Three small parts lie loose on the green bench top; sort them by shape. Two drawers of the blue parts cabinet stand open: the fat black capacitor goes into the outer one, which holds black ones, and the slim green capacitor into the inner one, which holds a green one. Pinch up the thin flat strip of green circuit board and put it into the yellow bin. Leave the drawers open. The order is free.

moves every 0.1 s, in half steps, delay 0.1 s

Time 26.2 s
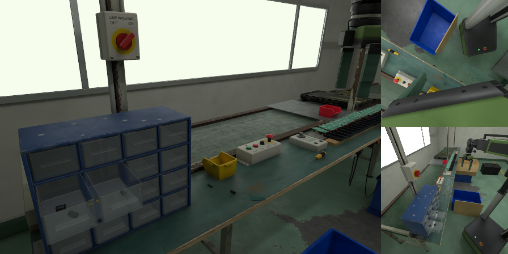C519 R603530402500600500483500401110e600463377

hold
R494500502500508502500
R488500503500518506495
R478500507499534512500
R468498510497548516495
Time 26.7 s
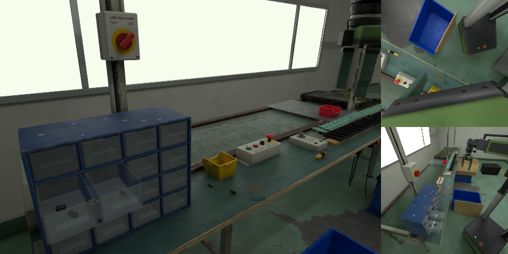C519 R601530403499600500478500403105e600463378

R461496512495564520500
R453494514491576524496
R447490517487584529500
R445488517483586529495
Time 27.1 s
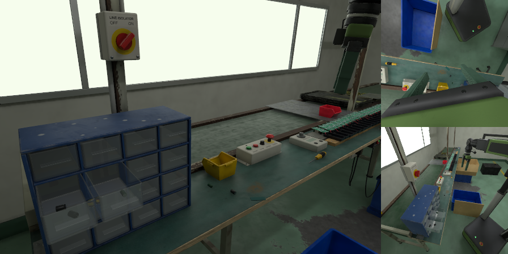C519 R595530405487599500446493416096e601463379

R445484519481588529500
R445482519477588529496
R445478519474586531500
R447476519472586531495
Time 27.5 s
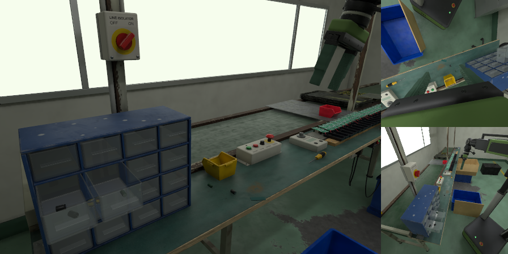C519 R586528407471596500416475452087e603463382

R449472519467584530500
R449470519463582530496
R451468521459580530500
R451464521457580530495
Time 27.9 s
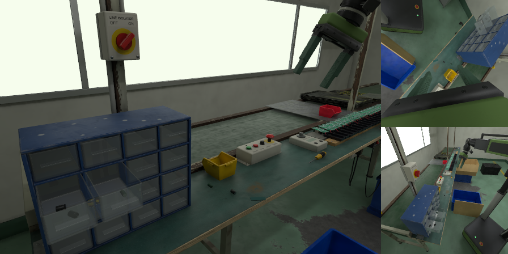C519 R578524410456590500410456500078e605463385

R453462520453578530500
R455458520452576532496
R457456520448574533500
R459454520446572533495
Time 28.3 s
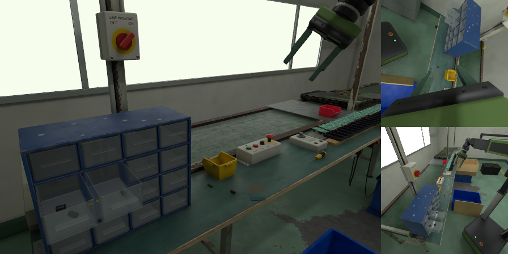C519 R571518414441581501429448548069e606463388

R461452520441568531500
R463450520439566531496
R465448520438562531500
R469446520436558531497
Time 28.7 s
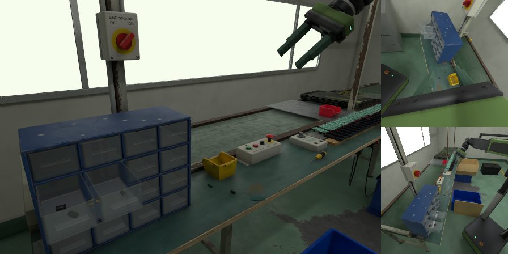C519 R565510417429570502463461584060e608463391

R473448517439552529500
R477452517445544527500
R483462513457534520500
R489470511467524516500
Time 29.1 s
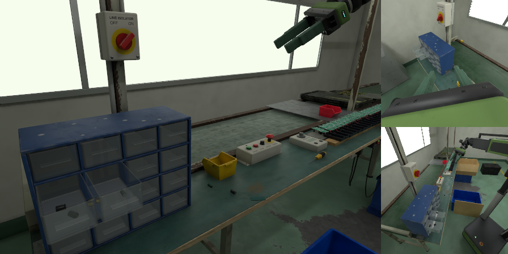C519 R560503420419559502494488599057e610463394

R492480506479514511500
hold
R498496500
hold
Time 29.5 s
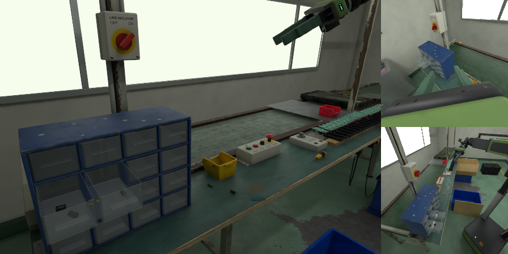C519 R559500421416554502502500600057e611463395

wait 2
R500504500
R500512500e500512498
R500522500e500522498
R500532500e500530498
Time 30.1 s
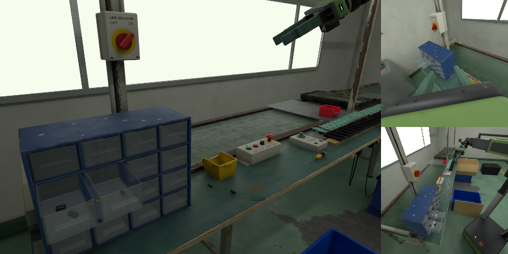C519 R559500421416554502502500600057e612464395

R500542500e500540498
R500552500e500550498
R500560500e498556498
R498568500e496560498
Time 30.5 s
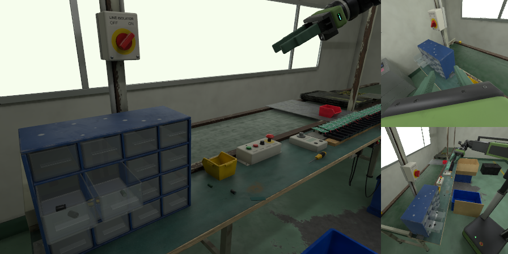C519 R559506421416554502502500600057e612470395

R498576500e494560498
R498576500e494560498
R500570500e496560498
R500568500e498560498
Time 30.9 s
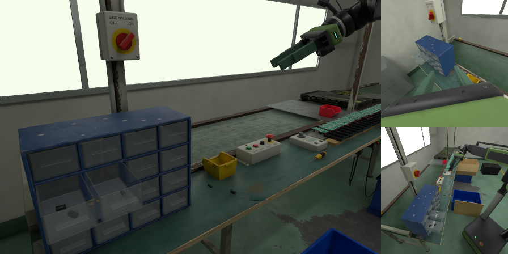C519 R559517421417555502502500600057e611480395

R500566500e500560498
R500566500e500560498
R500566500e500560498
R500566500e500560498
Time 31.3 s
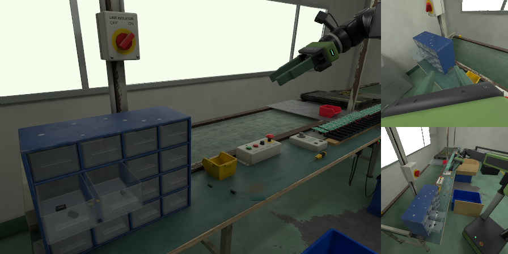C519 R559527421417555502502500600057e611490395

R500566500e498560498
R500568500e498560498
R500568500e498560498
R500568500e498560498
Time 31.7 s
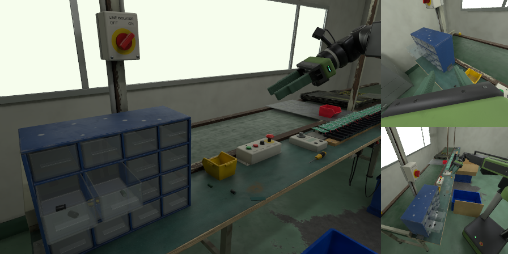C519 R559537421417555502502500600057e611500395

R500568500e498560498
R500568500e498560498
R500568500e498560498
R498566500e498560498
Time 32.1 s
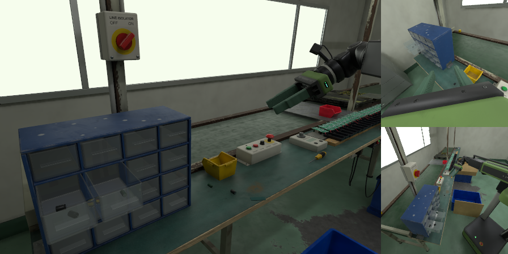C519 R559547421417555502502500600057e611510395

R498564500e500560498
R498566500e498560498
R500566500e500560498
R500566500e500560498
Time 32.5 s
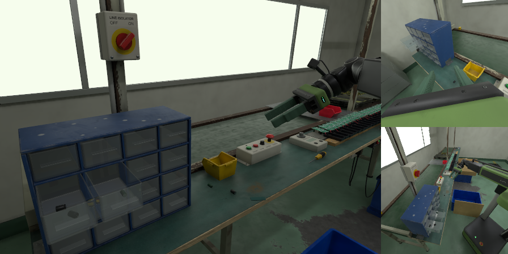C519 R559557421417555502502500600057e611520395

R500568500e500560498
R500568500e498560498
R500566500e500560498
R500566500e500560498
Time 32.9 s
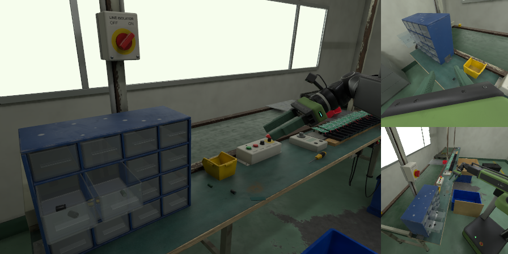C519 R559567421417555502502500600057e611530395

R500564500e500560498
R500560500e502560498
R500552500e504560500
R500544500e504548498
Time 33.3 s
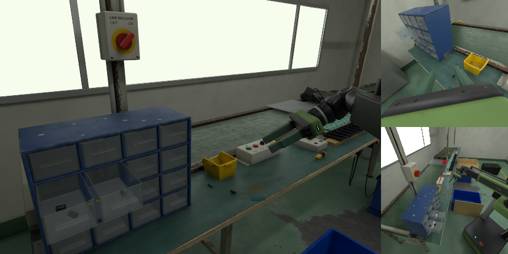C519 R559577421416555502502500600057e611540395

R500532500e502534498
R500520500e500520498
Re500508498
hold
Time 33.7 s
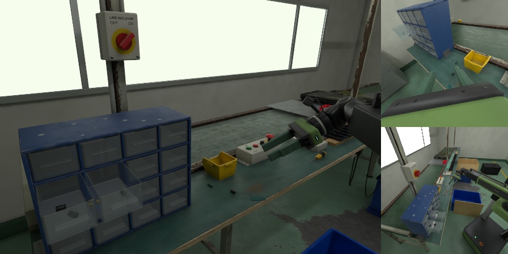C519 R559583421416554502502500600057e612547395

hold
hold
R500506500
R500518500e498516498
R500534500e498532498
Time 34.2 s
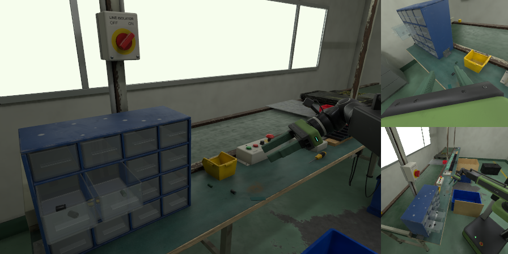C519 R559584421416554502502500600057e612547395

R498550500e498546498
R498566500e496556498
R498576500e494560498
R500576500e494560498
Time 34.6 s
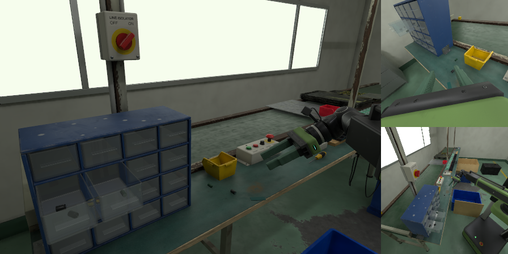C519 R559591421416554502502500600057e611554395

R500570500e498560498
R500566500e500560498
R500564500e500560498
R500566500e500560498
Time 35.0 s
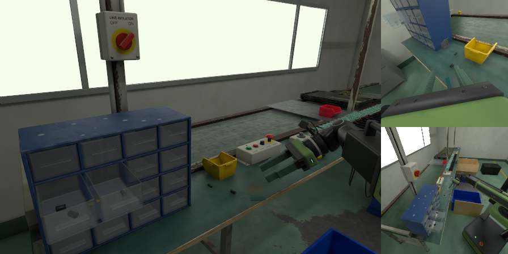C519 R559602421417555502502500600057e611564395

R500566500e500560498
R500564500e500560498
R500556500e502560498
R500544500e504550498
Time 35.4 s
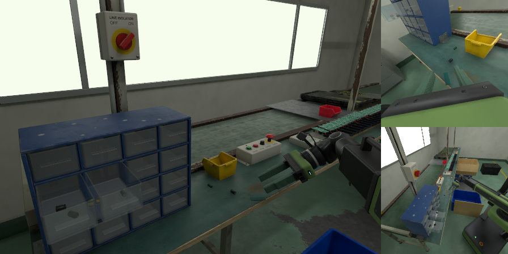C519 R559612421416555502502500600057e611574395

Re502530498
hold
hold
hold
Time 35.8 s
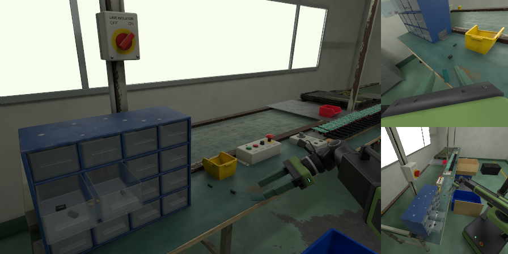C519 R559616421416554502502500600057e612580395

R498500500500502498495
R496502500
R492506500500502496497
R490508501
R488510501500502496496
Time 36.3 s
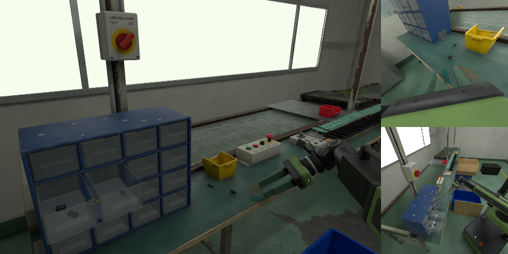C519 R559616421416555503503500600049e611580394

R486510499500502496500
R486510499500500494497
R486510499500500494500
R488510499500500494496
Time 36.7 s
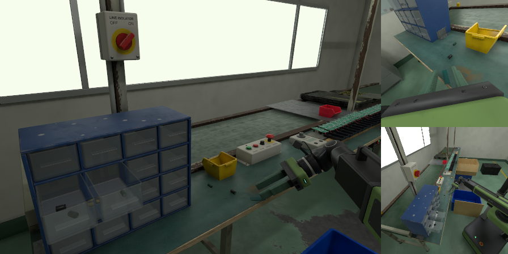C519 R557618421417556503504500600042e608580394

R490510499500502494500
R490510499500502494497
R490510501500500494500
R488512501500500492497
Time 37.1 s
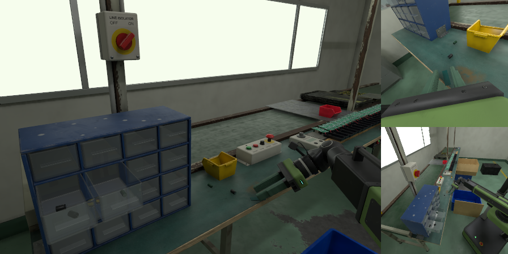C519 R555620421419559504504500600035e606580393

R490512501500500492500
R490512501500500492500
R494510500500500494500
R496508500500500494500
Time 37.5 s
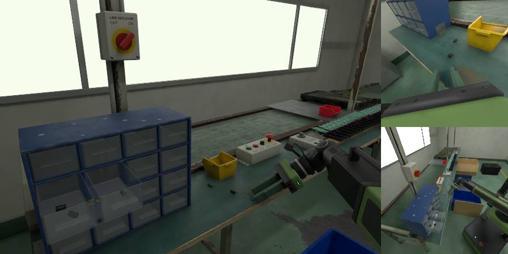C519 R553622421421562503504500600032e603580393

R498508500
R500500500500500500500
hold
hold
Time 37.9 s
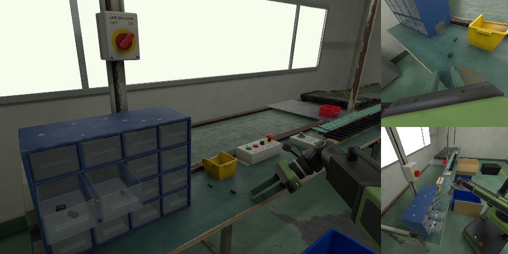C519 R553622421423563503504500600032e602580394

hold
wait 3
R500502500500500500468
hold
hold
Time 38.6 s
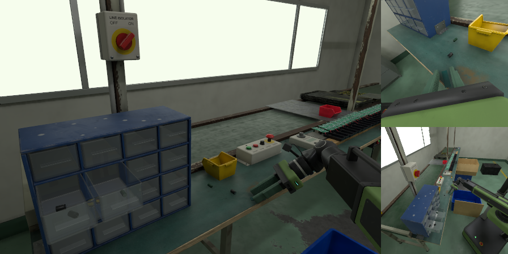C519 R553622421422563503504500600026e602580394

hold
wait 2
R498496500
R498484500e498484500
R498466500e500466500
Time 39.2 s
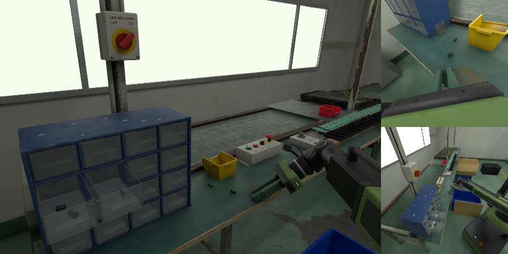C519 R553622421422563503504500600016e602580393

R500446500e502452500
R500432500e506442500
R500428500e506440500
R500430500500500498500e504440500
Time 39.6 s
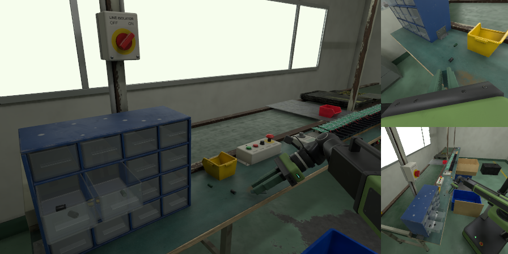C519 R553614421422562503504500600016e603574394

R500438500e500440500
R500452500e496446500
hold
hold
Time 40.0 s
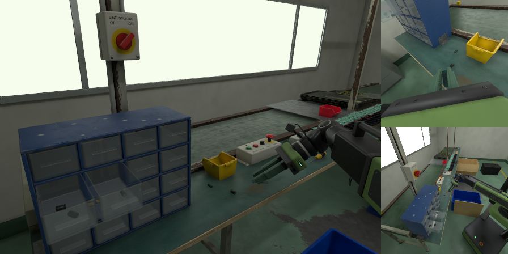C519 R553605421422563503504500600016e603564394

hold
hold
R487498517500506502500
R474494533502514504500
R457488556502524506500
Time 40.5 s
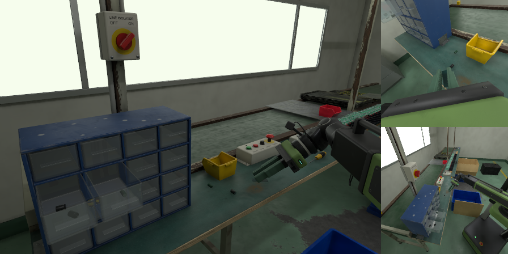C519 R553604421422563504505500600016e602562394

R446484571502532508500
R436478585503538512500
R431474596503544514500
R429472602505548514500
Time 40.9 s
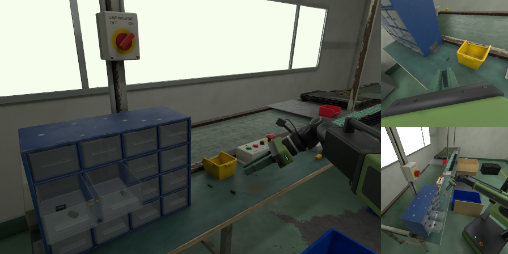C519 R545602431422560516519500598016e596562396

R433472602507550514500
R439472597507550514500
R447474593505552512500
R458482584502552508500
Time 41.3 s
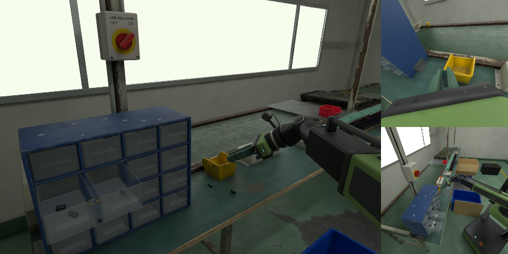C519 R534598447425554537544500590016e585562397

R470492576502552504500
R483504567498552498500
R493518556494548492500
R494542542485536485500
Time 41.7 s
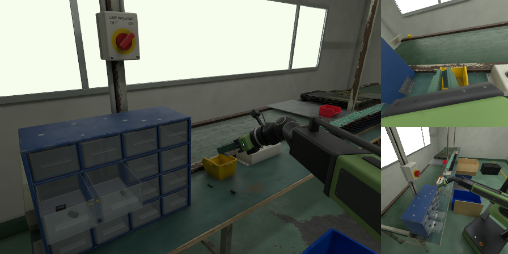C519 R529597460436552557567501574016e574562397

R495564528475524477500
R495580516467512472500
R496584508462504470500
R498578504464502470500
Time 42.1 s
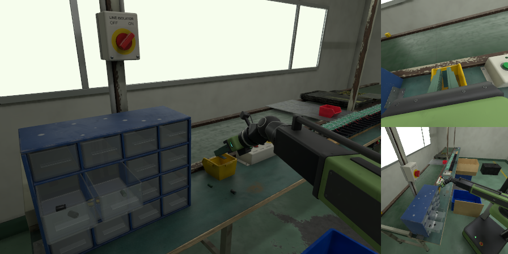C519 R528605466451564560578501562016e564562401

R500566502467500472500
R502552500473500477500
R504538500477500481500
R504526500485502487500
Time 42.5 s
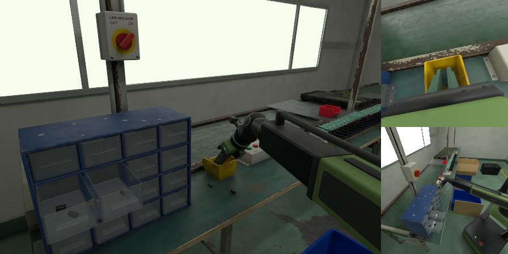C519 R527616466463580547579501562016e557562411

R502516500490502493510
hold
R500504500498500498500
hold
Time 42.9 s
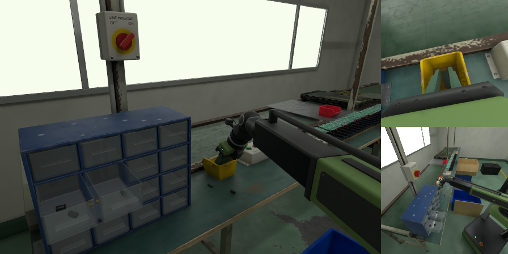C519 R528619466468585541579501561026e555562414

hold
hold
R500492500504500504500
R498482500510500509500
R498468500519500515500
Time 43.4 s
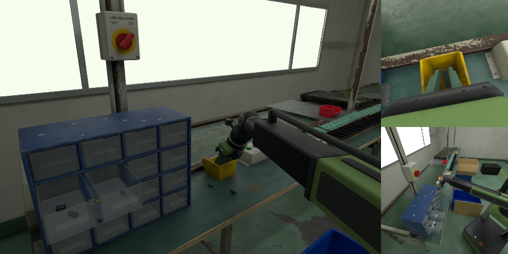C519 R528619466468585541579500561026e555562414

R498456500525498519500
R500442498531500522500
R502430496535500526500
R505418490538502530500
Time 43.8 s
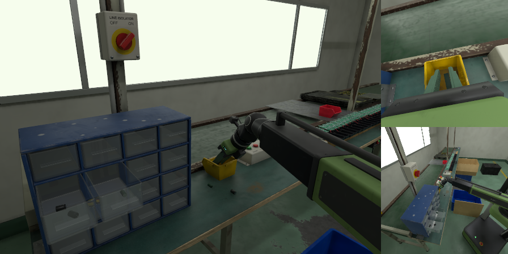C519 R528613466460577550579500562026e559562408

R511414477538502530508
R519420447533502526500
R528432412527502521510
R530456384519500513500
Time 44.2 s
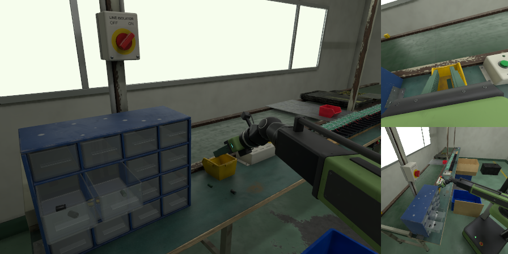C519 R529601463450558564579500561034e566562395

R531478370508498506508
R528498374500496500500
R524510385496494498505
R519516407494494496500
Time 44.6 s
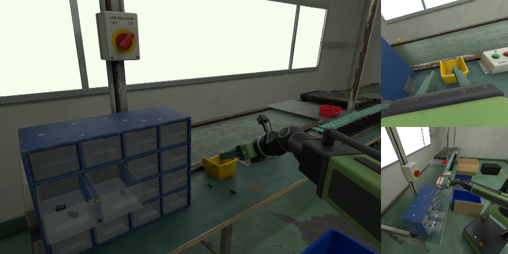C519 R534596444447550568579500561051e573562373

R514516429494494494500
R508514458
hold
R502504494
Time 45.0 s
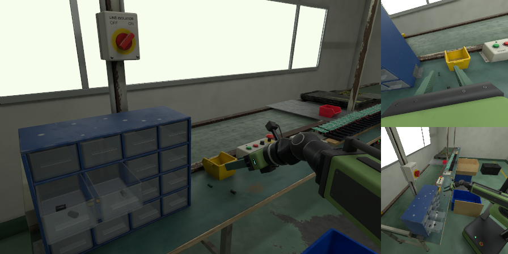C519 R537598431446553565577500563056e576562362

R500502498498500500500
hold
R500500500
R500504500
R500516500e500516502
R500536500e500534502
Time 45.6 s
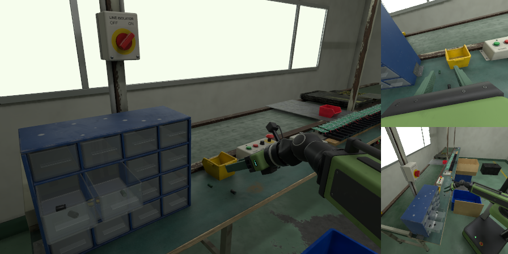C519 R537598430446554565577500564056e576562362

R500556500e500552502
R500568502e498560504
R500570500e498562504
R498564500e500560502
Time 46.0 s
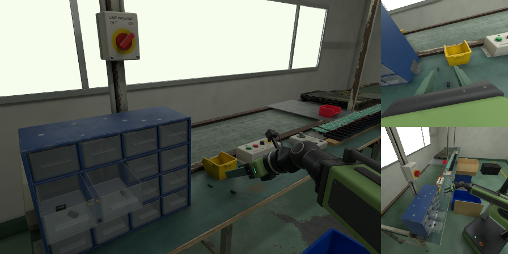C519 R537605430447555564577500564056e576568362

R500552500e502556498
R500532500e502538498
hold
hold
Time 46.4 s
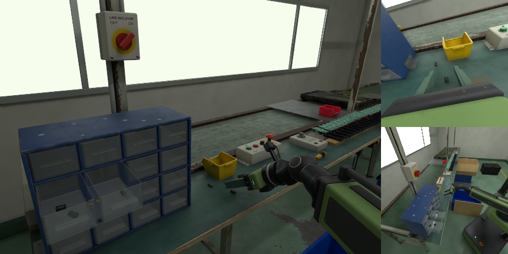C519 R537614430447555565577500564056e576578362

hold
R500508500496504498496
R500516500494508494490
R498528500490510491500
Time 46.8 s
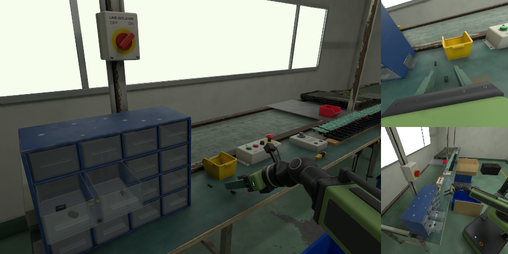C519 R537615430447555565577501563053e576578362

R498532500487512489497
R498534500485508489500
R500530500488506491500
R500522500490502495500
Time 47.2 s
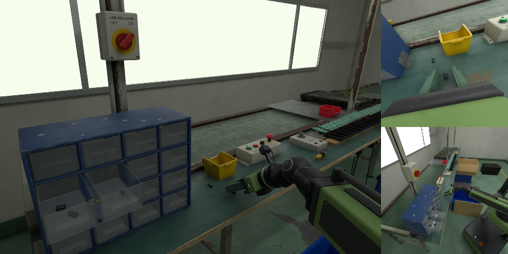C519 R537619430453561564581500559043e572578363

R500514500494500496500
hold
hold
hold
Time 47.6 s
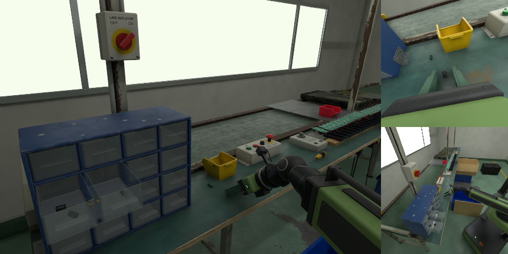C519 R537622430456565561581501558043e571578364

R500500500500500500460
R500500500500500500460
R500500500500500500467
hold
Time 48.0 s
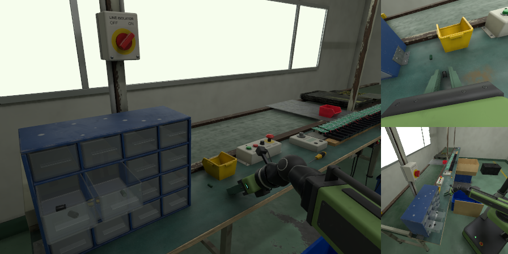C519 R537622430456566561581501558018e571578365

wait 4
R498498500
R498492500e498492500
R498480500e498480500
R500466500e498466500
